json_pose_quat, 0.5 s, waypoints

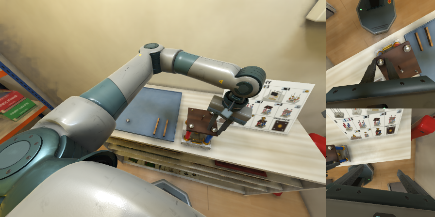R 527 -373 355, 0 0 -100, 0 -100 0, 128. L 460 -53 167, 0 0 -100, 9 100 0, 34. Head 28 49. Camera 125 34 606, 58 31 -75, 47 -88 0
{"right": {"position": [0.527, -0.373, 0.355], "rotation": [0.000, -1.000, 0.000, 0.001], "gripper": 0.128}, "left": {"position": [0.460, -0.053, 0.167], "rotation": [0.002, 0.044, 0.999, 0.001], "gripper": 0.034}, "head": [0.485, 0.850]}

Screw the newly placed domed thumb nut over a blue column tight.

{"right": {"position": [0.527, -0.372, 0.355]}, "left": {"position": [0.460, -0.053, 0.168], "rotation": [0.002, 0.177, 0.984, 0.000], "gripper": 0.000}}
